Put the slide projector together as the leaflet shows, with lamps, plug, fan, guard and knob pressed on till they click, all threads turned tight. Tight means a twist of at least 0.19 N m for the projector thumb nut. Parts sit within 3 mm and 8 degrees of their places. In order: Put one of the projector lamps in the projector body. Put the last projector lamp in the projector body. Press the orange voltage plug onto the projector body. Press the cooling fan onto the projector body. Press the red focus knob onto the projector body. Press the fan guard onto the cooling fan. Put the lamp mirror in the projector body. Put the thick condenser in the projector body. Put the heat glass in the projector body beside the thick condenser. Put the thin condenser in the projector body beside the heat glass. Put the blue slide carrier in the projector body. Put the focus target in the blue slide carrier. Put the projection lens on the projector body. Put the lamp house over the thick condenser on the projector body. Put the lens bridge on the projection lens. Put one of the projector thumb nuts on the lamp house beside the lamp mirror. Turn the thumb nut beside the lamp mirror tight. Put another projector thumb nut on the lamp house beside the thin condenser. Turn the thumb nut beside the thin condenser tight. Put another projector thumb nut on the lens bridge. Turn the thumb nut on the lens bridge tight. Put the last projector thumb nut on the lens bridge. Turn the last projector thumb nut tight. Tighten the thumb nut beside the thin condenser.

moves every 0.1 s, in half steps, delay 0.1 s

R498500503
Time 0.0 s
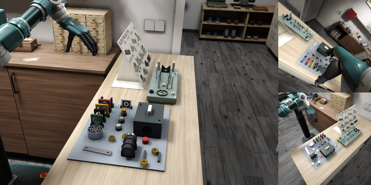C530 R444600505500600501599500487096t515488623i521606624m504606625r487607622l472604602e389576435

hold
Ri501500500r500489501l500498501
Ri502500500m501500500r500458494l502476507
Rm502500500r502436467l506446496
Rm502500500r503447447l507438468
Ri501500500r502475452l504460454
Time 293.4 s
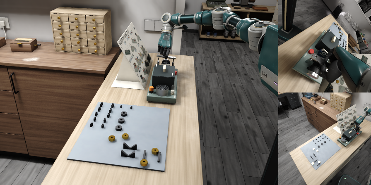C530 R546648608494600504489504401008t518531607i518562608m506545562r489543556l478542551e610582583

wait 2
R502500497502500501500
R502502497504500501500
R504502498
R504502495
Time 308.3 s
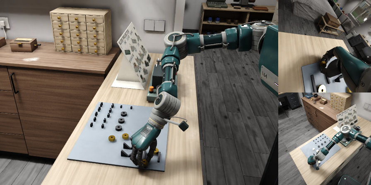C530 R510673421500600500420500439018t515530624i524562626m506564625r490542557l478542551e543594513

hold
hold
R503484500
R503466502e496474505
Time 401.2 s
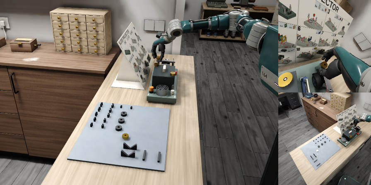C530 R534647610500600500440500580033t515523624i524571626m506571626r490540561l478540556e632585584

R485496483r500500502l500500503
R473494469r500500502l500500502
R484494468r500500502
R505496476r500500502
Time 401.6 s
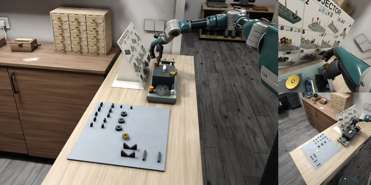C530 R531647605500600500440500580033t515523624i524571626m506571626r490540564l478539559e629584584

R534498496r500500502l501500501e532512497
R552498517r500500502e546518495
R554500534m500498499
R553504546m498491498
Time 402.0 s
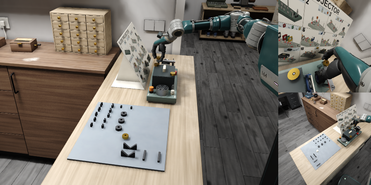C530 R537646608499600500439500580038t515523624i525574626m507578627r490540566l479539559e636587584

R523502545i499496499m499490497
R484500533i498493499m500498500
R454498510
R447498484i499500500m500502501
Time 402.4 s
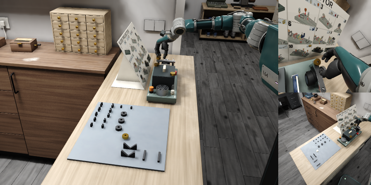C530 R537647615500600499440500580032t515523624i523570625m506569625r490540566l479539559e634586584

R451498465i500501500
R460496454t506504500
R485498451t508509500
R519500459t502504500
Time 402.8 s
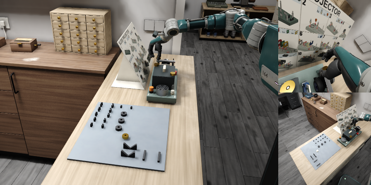C530 R529647607500600500440500580033t515523625i523571625m506570625r490540566l479539559e627584584

R547498485t500501500e540514498
R557498511e554516496
R556500533t499499500e549512495
R552504544m499491498e539508495
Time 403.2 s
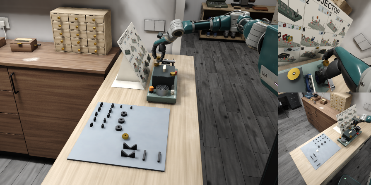C530 R539647609499600500439500580037t515524625i525577626m506574626r490540566l479539559e636587584

R522502544i499496500m499490498e506500499
R486498535i499492499m500497499e472494504
R456498512i500498500m500501500e451494505
R445498486
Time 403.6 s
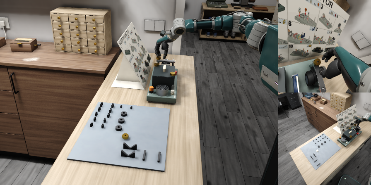C530 R537647615500600499440501580031t515523625i524570625m506569625r490540566l479539559e634586584

R451498465
R461498452t506505500
R485496451t508509499
R517500458t502503500
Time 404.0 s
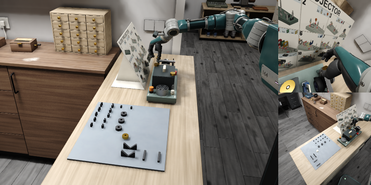C530 R530647606500600500440500580031t516524624i524570626m506571625r490540566l479539559e627585584

R545498484
R557498511t499499500
R556500533
R552504547m498491498
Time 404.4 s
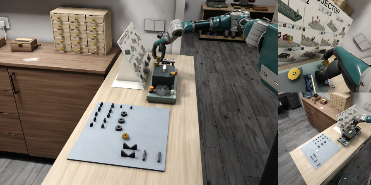C530 R537646607499600500439499579038t515524624i525574626m507579627r490540566l479539559e636586584

R523502545m499489498
R486498535i498493499m500497499
R454498510
R445500486m500502500
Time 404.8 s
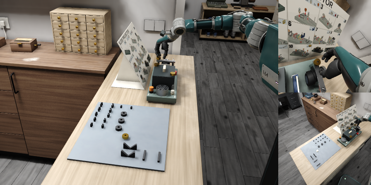C530 R537647615500600499440500580031t515523624i524570625m506569625r490540566l479539559e634585584

R451498465i500501500e455494503
R460496454e462500501
R485496451t507509500
R519498459t502503500
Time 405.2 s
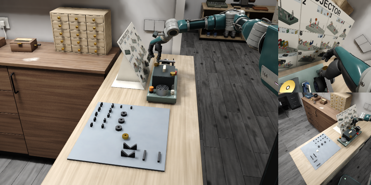C530 R529647606500600500440500580032t515524624i524571625m506570625r490540566l479539559e627585584

R548500484t500501500
R557500511
R556500533
R550502546m498491499
